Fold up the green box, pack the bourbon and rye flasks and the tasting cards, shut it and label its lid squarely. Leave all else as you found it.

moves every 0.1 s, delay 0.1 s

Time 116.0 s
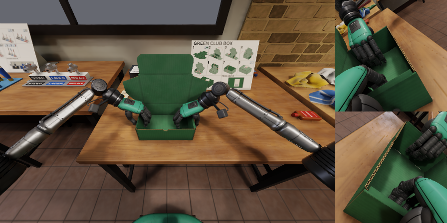C545 R523605335500600500400500501064t515507624i521585626m504585625r487580622l473582609e599567275 L469600333516598487401516496015t516465622i521436624m504435624r487434621l472435609e399569269 E500532

L498507501t501490497i500510497
Lt501490497i500510497m500504499l501502500
Lt501489497i499511498m500505499r500502500
Lt501488496i499511497
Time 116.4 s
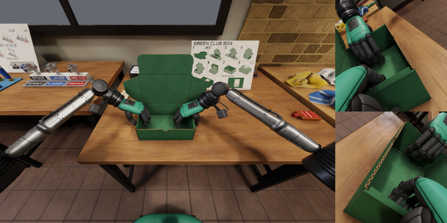C545 R523605335500600500400500501064t515507624i521585626m504585625r487580622l473582609e599567275 L469601333515598487401514496011t516463621i521438624m504437624r488436620l473436609e399568270 E500532

Lt501486495i500512496m500506498r500503500
Lt501485495i500513496m500506498
Lt501484494r500503499l500502500
Lt501483494i499513496m500506498r500504499
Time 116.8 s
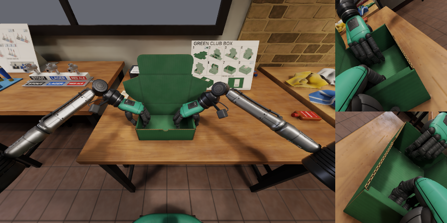C545 R523605335500600500400500501064t515507624i521585626m504585625r487580622l473582609e599567275 L469601333515598487401514496007t516462622i521440624m504439624r488438621l473437609e399568270 E500532

Lt501482493i499514495m501507498
Lt502481492i499515494l500502500
L501505501t502479491i499516494m500507497r500503499l500502500
L501505501
